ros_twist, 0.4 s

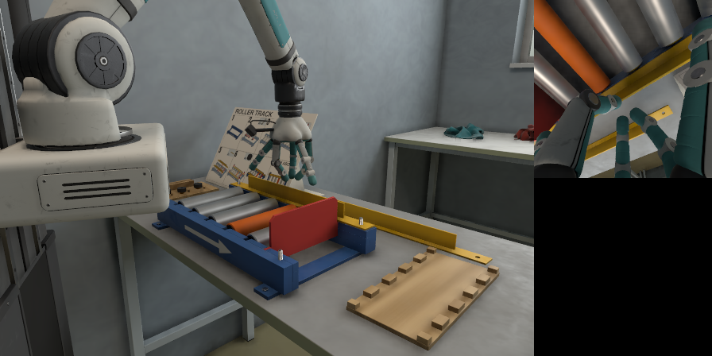R 469 331 133, 1 -1 -100, 90 44 0, 19, tips 0 -17 146, 109 -36 132, 11 14 147, -11 14 147, -107 -35 134. Base. Camera 167 -577 378, 25 93 -26, 97 -26 -2

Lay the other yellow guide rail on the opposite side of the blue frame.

twist: {linear: {x: 0.002, y: -0.002, z: 0.000}, angular: {x: 0.00, y: 0.00, z: 0.00}}
gripper: {position: 0.019}
thumb: {thumb_x: 0.000, thumb_y: 0.000, thumb_z: 0.000}
index: {index_x: 0.002, index_y: -0.001, index_z: -0.003}
middle: {middle_x: 0.000, middle_y: 0.000, middle_z: 0.000}
ring: {ring_x: 0.000, ring_y: 0.000, ring_z: 0.000}
little: {little_x: -0.004, little_y: -0.001, little_z: -0.003}
cmd_vel: {linear: {x: -0.009, y: 0.006}, angular: {z: 0.000}}
